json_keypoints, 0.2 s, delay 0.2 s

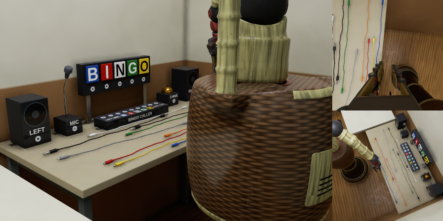R 447 -362 1026, 2 -15 -99, -96 -26 2, 25. Base. Camera -512 782 1308, 73 -63 -27, -66 -75 0
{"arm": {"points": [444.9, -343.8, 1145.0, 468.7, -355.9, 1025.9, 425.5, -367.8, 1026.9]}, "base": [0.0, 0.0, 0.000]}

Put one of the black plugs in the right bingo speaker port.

{"arm": {"points": [472.5, -330.0, 1138.9, 496.0, -346.9, 1020.6, 454.4, -352.8, 1020.6]}}
